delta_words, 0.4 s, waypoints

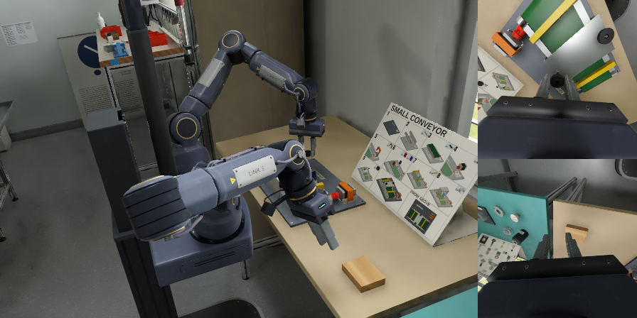R 137 603 689, 37 91 -21, -41 36 84, 32. L 170 641 1193, 0 100 0, -91 1 43, 26. Base. Camera 789, -5 47 88, 99 11 0

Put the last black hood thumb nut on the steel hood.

R right 0 L left 1 down 3 near 2 tipleft 1 close 26 B500500500
